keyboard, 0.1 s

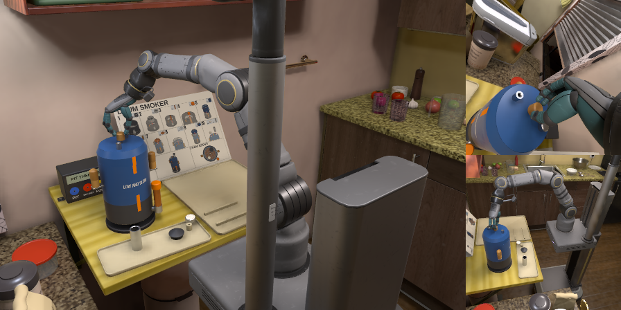R -323 416 1043, -2 100 4, -99 -1 -12, 20, tips 13 22 105, 20 53 105, 6 56 106. Base. Camera 718, 0 43 90, 100 0 0

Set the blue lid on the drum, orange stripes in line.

> d9 r7 s1 e1 z12 thumb 0 -4 0 index 0 6 0 middle 0 5 0
